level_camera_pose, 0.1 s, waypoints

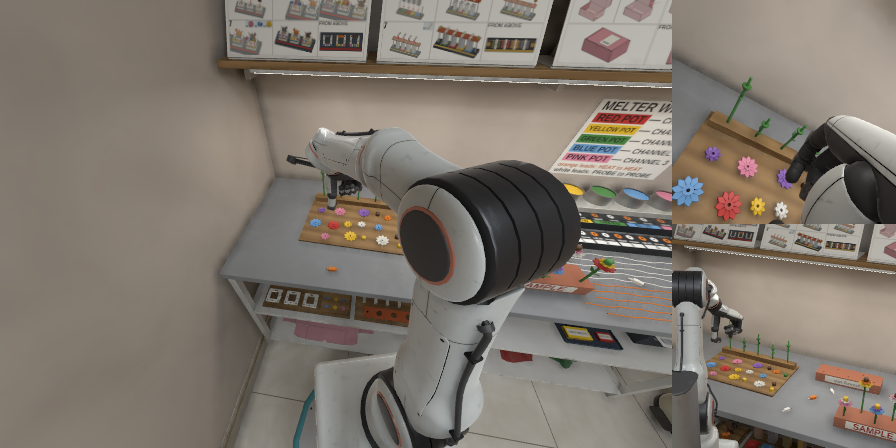R 9 511 629, 0 100 -1, 38 1 92, 30, tips 23 31 157, 23 102 158, 9 62 105, -14 57 93, -31 55 84. Base. Camera 689, 0 71 71, 100 0 0
R502628407500600499538501592030t500500500i500500500m500500500r500500500l500500500 B500500500

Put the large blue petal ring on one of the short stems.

R492642413500600499542501591030m500500499r500500499l501500500
